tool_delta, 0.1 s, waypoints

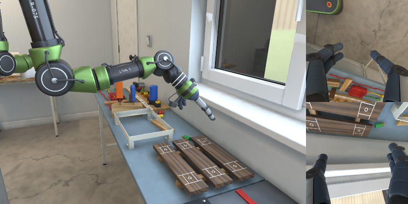R 168 295 797, 41 82 40, -64 -5 77, 126, tips 0 -75 146, 12 74 147, -12 74 147. L -607 326 1287, 0 100 1, -68 0 73, 58, tips 0 38 146, 12 -37 147, -12 -37 147. Base. Camera 511, 0 31 95, 100 0 0

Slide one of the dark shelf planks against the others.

R499501502500501500500t500500500i500500500m500500500 L498501502500501500499t500500500i500500500m500500500 B530522468
